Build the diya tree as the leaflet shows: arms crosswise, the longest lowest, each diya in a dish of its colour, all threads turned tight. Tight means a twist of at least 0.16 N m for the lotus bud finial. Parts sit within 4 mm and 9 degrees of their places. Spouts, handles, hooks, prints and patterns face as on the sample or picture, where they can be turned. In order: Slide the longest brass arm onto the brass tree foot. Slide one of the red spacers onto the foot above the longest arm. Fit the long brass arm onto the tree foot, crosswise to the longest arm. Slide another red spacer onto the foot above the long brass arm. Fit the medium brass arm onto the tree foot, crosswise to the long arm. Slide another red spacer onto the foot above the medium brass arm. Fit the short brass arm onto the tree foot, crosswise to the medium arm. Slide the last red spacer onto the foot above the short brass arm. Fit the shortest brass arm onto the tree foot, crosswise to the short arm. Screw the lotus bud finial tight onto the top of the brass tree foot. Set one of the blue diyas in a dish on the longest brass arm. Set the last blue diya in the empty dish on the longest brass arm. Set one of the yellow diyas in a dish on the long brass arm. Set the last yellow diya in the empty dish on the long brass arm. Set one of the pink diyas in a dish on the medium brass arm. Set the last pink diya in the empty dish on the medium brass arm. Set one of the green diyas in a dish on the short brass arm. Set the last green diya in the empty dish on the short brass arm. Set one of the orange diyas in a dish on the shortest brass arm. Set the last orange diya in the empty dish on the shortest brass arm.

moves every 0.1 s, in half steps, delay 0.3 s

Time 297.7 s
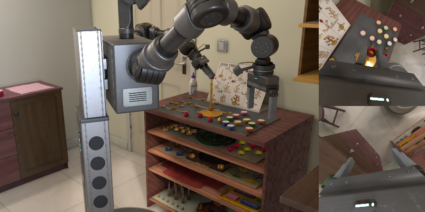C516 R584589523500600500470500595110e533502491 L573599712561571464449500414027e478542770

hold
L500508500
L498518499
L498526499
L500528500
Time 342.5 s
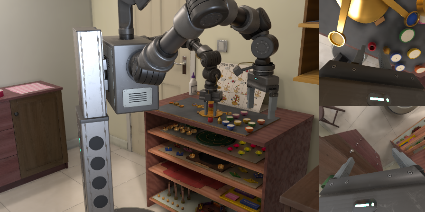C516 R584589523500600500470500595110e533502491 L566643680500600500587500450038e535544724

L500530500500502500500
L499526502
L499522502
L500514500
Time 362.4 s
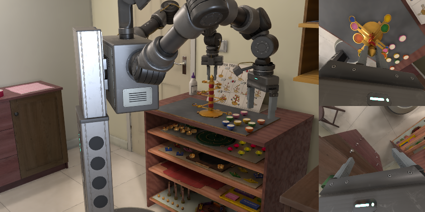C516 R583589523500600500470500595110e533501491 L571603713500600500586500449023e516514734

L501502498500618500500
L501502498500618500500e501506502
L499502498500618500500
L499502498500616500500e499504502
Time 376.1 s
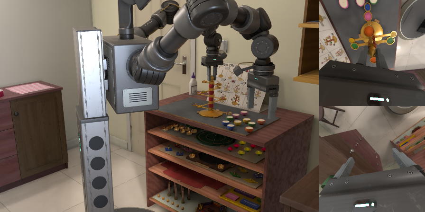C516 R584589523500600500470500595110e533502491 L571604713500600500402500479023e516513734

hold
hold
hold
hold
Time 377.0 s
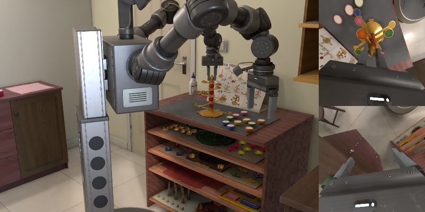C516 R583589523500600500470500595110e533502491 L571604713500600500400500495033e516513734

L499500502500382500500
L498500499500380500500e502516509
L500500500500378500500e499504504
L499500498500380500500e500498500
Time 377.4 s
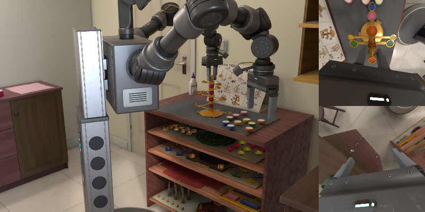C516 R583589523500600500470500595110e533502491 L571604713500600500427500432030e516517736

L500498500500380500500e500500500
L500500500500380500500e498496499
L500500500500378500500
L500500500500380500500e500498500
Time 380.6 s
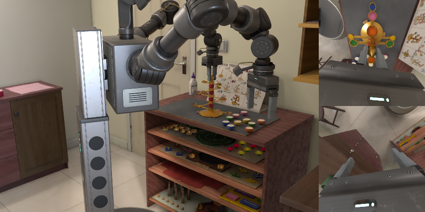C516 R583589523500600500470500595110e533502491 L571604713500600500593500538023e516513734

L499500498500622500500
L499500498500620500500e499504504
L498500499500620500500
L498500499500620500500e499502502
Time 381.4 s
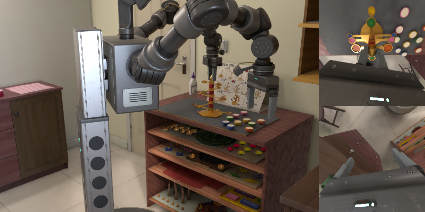C516 R584589523500600500470500595110e533502491 L571604713500600500533500406023e516514734

L498500499500620500500e501504502
L498500499500620500500
L498500499500620500500e500500500
L498500499500620500500e501504502
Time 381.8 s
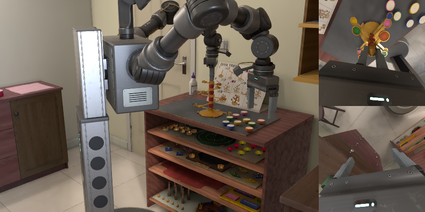C516 R584589523500600500470500595110e533501491 L571604713500600500455500411023e516514734

L498500499500616500492
L500500500500598500500
L500500500500574500500e501506502
L499500502500542500500
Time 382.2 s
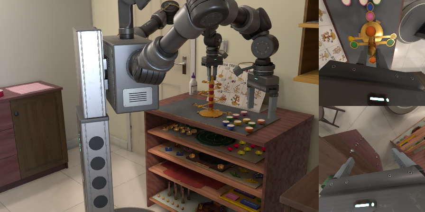C516 R584589523500600500470500595110e533501491 L571604713500600500404500471023e516514735

hold
hold
L499500502500500500504
hold
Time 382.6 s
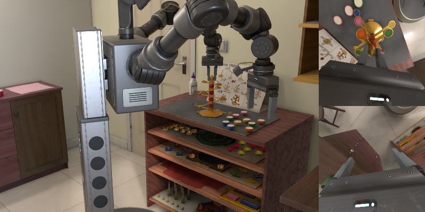C516 R584589523500600500470500595110e533501491 L571604713500600500400500505023e516514735

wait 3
L500500500500486500510
L500500500500468500507
L500500500500432500500
L500498500500402500500
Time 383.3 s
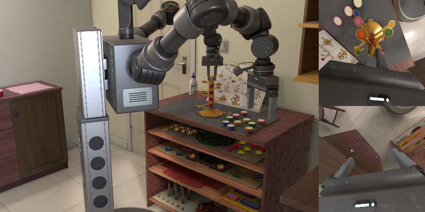C516 R583589523500600500470500595110e533501491 L571604713500600500400500505030e516514735

L500500500500384500500
L500500500500380500500e501510504
L498500499500378500500e500502500
L498498499500378500500
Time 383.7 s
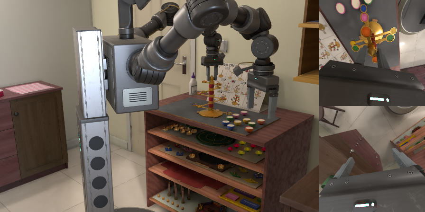C516 R584589523500600500470500595110e533501491 L571604713500600500410500457030e516517737

L498498499500378500500e501498498
L500502500500380500500
L500500500500380500500e501494496
L500500500500378500500e501498498
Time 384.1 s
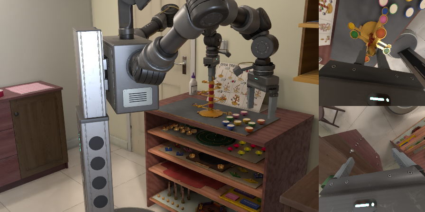C516 R583589523500600500470500595110e533502491 L571603712500600500469500405030e516518737

L500498500500378500500
L500500500500380500500e500500500
L500500500500380500500
L499500502500380500500e499492498
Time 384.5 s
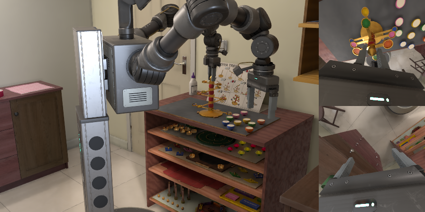C516 R584589523500600500470500595110e533502491 L571604713500600500548500413030e517518737

L498500499500380500500e499496498
L500498500500378500500
L500500500500378500500e500500500
L500500500500378500500
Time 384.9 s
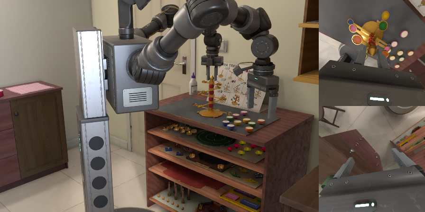C516 R584589523500600500470500595110e533501491 L571604713500600500597500474030e516518737

L499500502500380500500e499494498
L498500499498378499500e498498499
L500498500500380500500
L500500500500378500500e500498500
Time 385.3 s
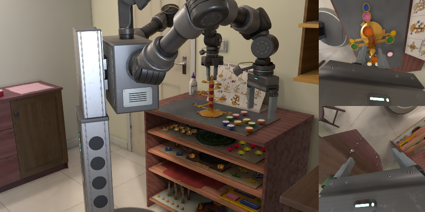C516 R584589523500600500470500595110e533501491 L571603713500600500585500553030e517518737

L500502500500380500500
L500500500500382500491e499504504
L498500499500398500500
L499498502500420500500e499502502
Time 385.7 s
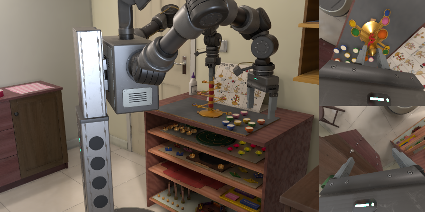C516 R584589523500600500470500595110e533501491 L571604713500600500520500598030e517518737

L500498500500470500500
L500498500500522500500
L500498500500572500496e496484493
L500498500500602500500
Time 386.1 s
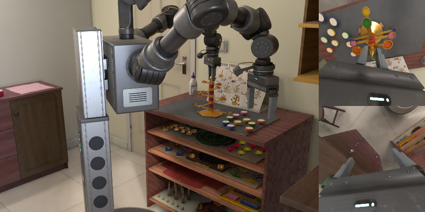C516 R584589523500600500470500595110e533501491 L571604713500600500458500591023e517519737

L500500500500616500500
L500500500500618500500e497478489
L500498500500620500500
L500498500500620500500
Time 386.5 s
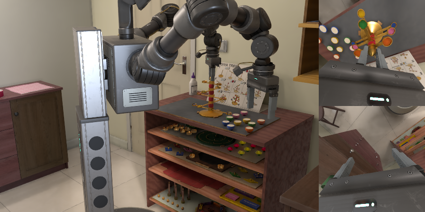C516 R583589523500600500470500595110e533502491 L571604713500600500506500600023e516516736

L500498500500622500500e500502500
L500498500500622500500
L500498500500620500500e501506502
L500498500500618500500
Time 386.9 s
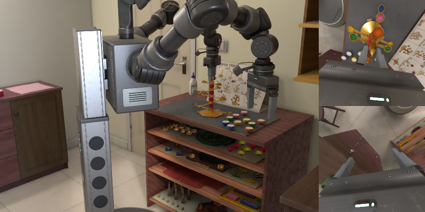C516 R584589523500600500470500595110e533501491 L571604713500600500576500565023e516513734

L500498500500620500500
L500498500500620500500e500500500
L498498499500622500500
L498498499500620500500e501506504
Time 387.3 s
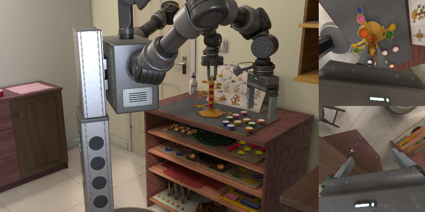C516 R584589523500600500470500595110e533501491 L571604713500600500599500490023e516513734

L498498499500620500500
L498498499500620500500e499502502
L498498499500620500500
L498498499500620500500e500500500
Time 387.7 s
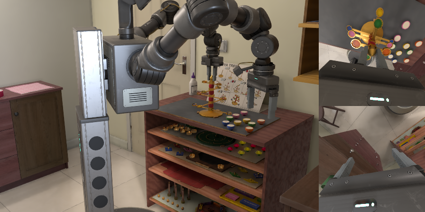C516 R584589523500600500470500595110e533501491 L571604713500600500561500421023e516514735

L500498500500622500500e501504502
L500500500500622500500
L500500500500622500500e499502502
L498500499500624500500
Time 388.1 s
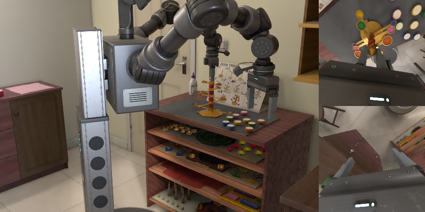C516 R584589523500600500470500595110e533501491 L571604713500600500486500401023e516514734

L500500500500622500500e499502502
L500500500500618500490
L500500500500600500500
L500500500500576500500
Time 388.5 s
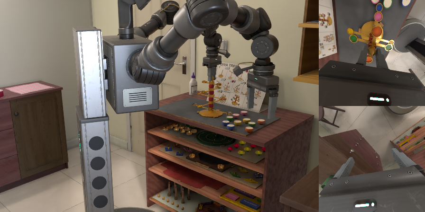C516 R583589523500600500470500595110e533501491 L571604713500600500418500442024e516514734

L500500500500544500500
hold
hold
L498500499500504500500
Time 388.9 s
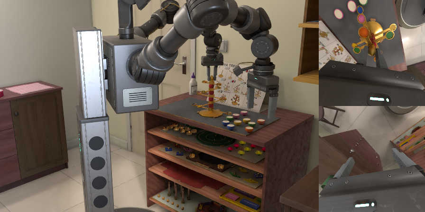C516 R583589523500600500470500595110e533501491 L571604713500600500400500499023e516512734

L498500499500504500504
hold
hold
L500500500500502500511
hold
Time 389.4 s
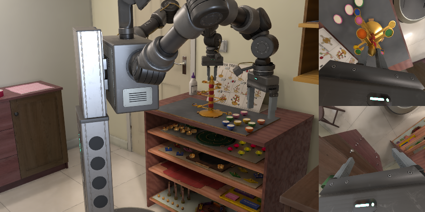C516 R584589523500600500470500595110e533501491 L571604713500600500400500503023e516512734

L500500500
hold
L500486494
L499462483
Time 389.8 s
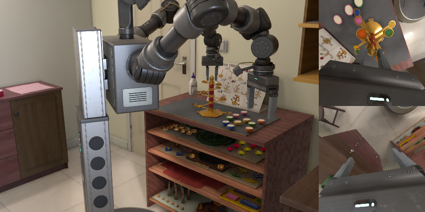C516 R583589523500600500470500595110e533501491 L571604713500600500400500504034e516512733

L501452467500496500500
L503462453500490500500
L509496438500480500514
L517534424500468500500
L523566417500460500500
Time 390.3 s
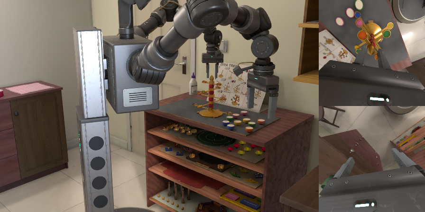C516 R583589523500600500470500595110e533501491 L571597709500600500400500502034e516508730

L526582416500458500500
L523588419500458500500
L520590421498456499500
L522592423498456499500
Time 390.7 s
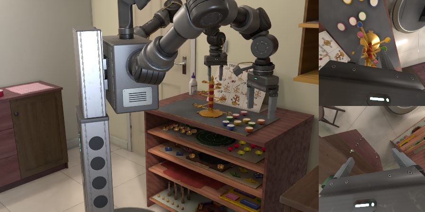C516 R583589523500600500470500595110e533501491 L575604694500600500402500481048e525515723

L524594424498456499500
L523592427500458500500
L520592429501460498500
L516580442501468498500
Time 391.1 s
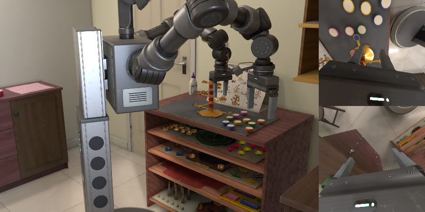C516 R583589523500600500470500595110e533501491 L579622678499600500412499453048e536530713

L511564460501476498500
L505540481
L502520492500494500500
hold
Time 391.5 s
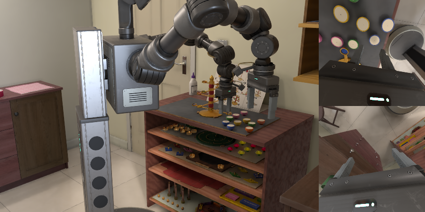C516 R584589523500600500470500595110e533501491 L583639666500600500426500433048e543544703

hold
hold
L499514502
L499530504499502498500
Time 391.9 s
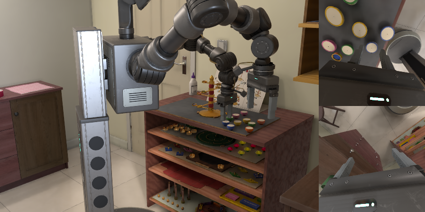C516 R583589523500600500470500595110e533501491 L583643664500600500429500429048e543546702

L499540504
L499534502
L500522500
hold
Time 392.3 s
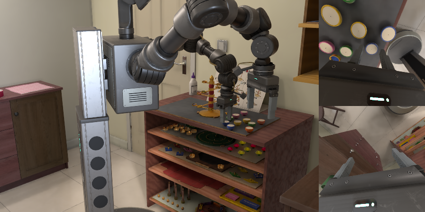C516 R583589523500600500470500595110e533501491 L583648664501600500429500430048e544549702

hold
L498500499500500500486
hold
hold
hold
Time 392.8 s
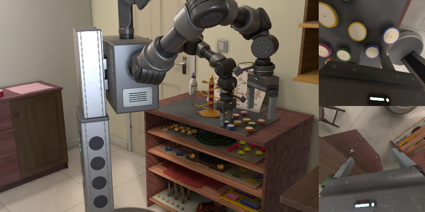C516 R583589523500600500470500595110e533501491 L583650664501600500429500430048e544551702

L501496502
L503480511
L509460527500500500496
L517448559
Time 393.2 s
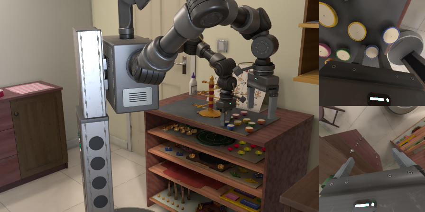C516 R584589523500600500470500595110e533501491 L583650664501600500429500430037e544551702

L525450588
L531462602
L534472601
L527486580
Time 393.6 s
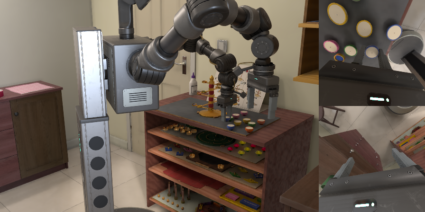C516 R583589523500600500470500595110e533501491 L585643672501600500428500430036e542545708

L519494557
L508500529
hold
hold
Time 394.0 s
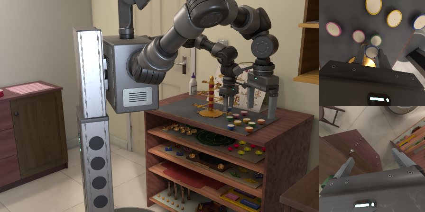C516 R584589523500600500470500595110e533501491 L591638689500600499429500430036e539543714

hold
hold
L501510498
L499518498
L499524498
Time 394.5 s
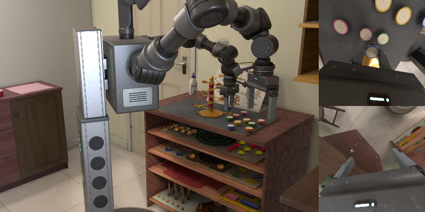C516 R583589523500600500470500595110e533501491 L592638692500600500429500430036e539543714

L500520500500498500500
L500514500
hold
hold
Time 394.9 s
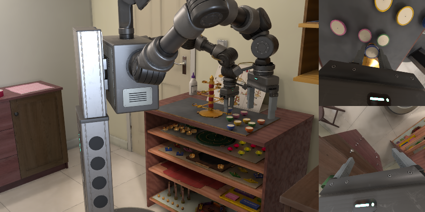C516 R584589523500600500470500595110e533501491 L592642692500600500429500430036e540546713

L500500500500500500511
hold
hold
hold
L501498498
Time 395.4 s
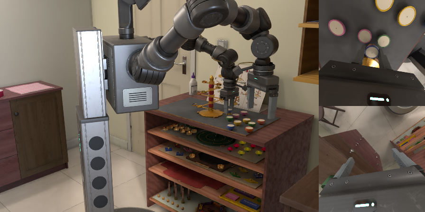C516 R583589523500600500470500595110e533501491 L592643692500600500429500429036e540546713

L506478493
L513458485
L513450468499498498500
L508462450495494495500
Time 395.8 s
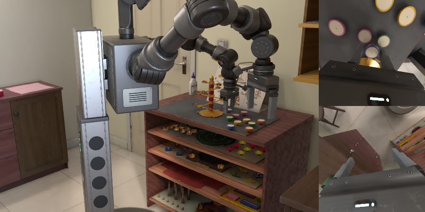C516 R583589523500600500470500595110e533501491 L592643691500600500429500429047e540546713

L495484424492488491500
L486504402487482488500
L477516390486478484500e501514502
L476520387487478482500
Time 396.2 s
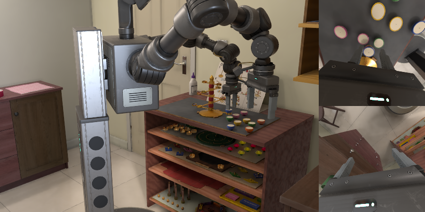C516 R583589523500600500470500595110e533501491 L594635684503600498431500428047e540542710

L477520392488480482500
L480522403488482484500
L485524427491486489500
L490522454494490492500
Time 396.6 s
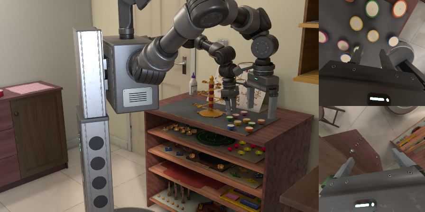C516 R583589523500600500470500595110e533501491 L590638663514599491442501419047e541545710

L494516477
hold
hold
hold
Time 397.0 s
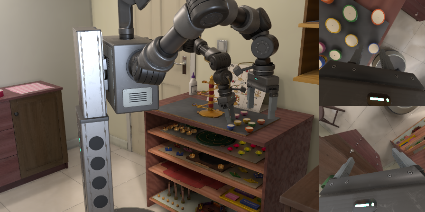C516 R584589523500600500470500595110e533501491 L587642650522597487449500414047e543550706

L500500500
hold
L500508500
L499522502
L499534502
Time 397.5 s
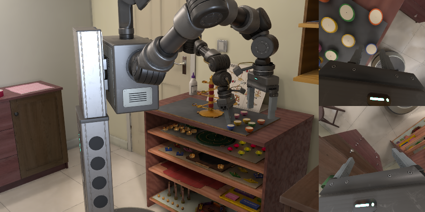C516 R584589523500600500470500595110e533501491 L587642649522597487449500414047e543550706

L499538502
L500528500
L500514500
L500502500498500499500
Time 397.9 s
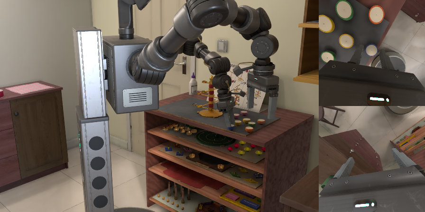C516 R584589523500600500470500595110e533501491 L587648650522597487449500414047e543554706

L500500500
L500500500500500500486
hold
hold
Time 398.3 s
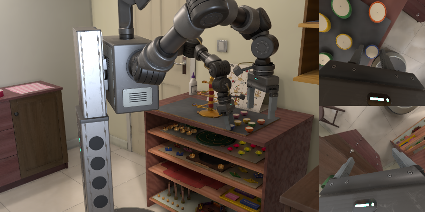C516 R583589523500600500470500595110e533501491 L587650650522597487449500414047e543556706

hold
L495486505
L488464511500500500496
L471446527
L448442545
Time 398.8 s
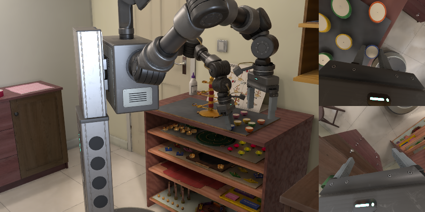C516 R584589523500600500470500595110e533502491 L587650650522597487449500414037e543555706

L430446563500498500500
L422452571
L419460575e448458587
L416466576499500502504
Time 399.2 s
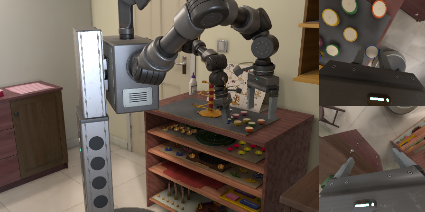C516 R584589523500600500470500595110e533502491 L580640656523597487450500414037e538547717

L417470578
L419474581
L424478586
L430486592
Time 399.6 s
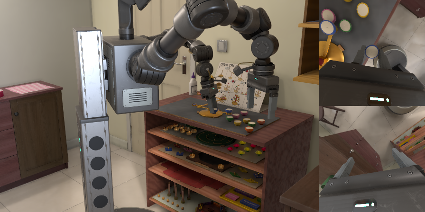C516 R584589523500600500470500595110e533502491 L565632670523596487450500413037e528541734

L441492600500498500500e405496587
L450500604
L461506609
L470512612
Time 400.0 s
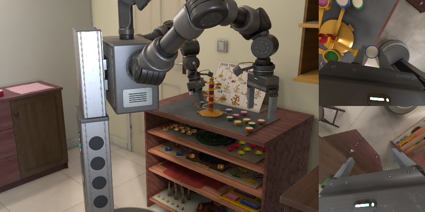C516 R583589523500600500470500595110e533502491 L551628687523596487450500413036e511539751

L486518615
L499522612e418524541
L516526606500502500500e440518527
L531530594
